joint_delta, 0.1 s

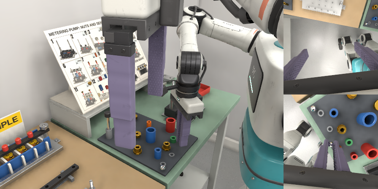R joints 103 18 -99 121 -82 79 68, 307 -22 57, 0 1 -100, 55 -84 0, 14. L joints 162 55 -121 97 -47 115 -139, 330 320 366, 0 0 -100, 0 -100 0, 128. Torso joints 330. Base. Camera 240 609 549, 27 -84 -47, -95 -31 0

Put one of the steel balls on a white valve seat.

R525564527561532522460486 L500499500500500500501500 B500500500
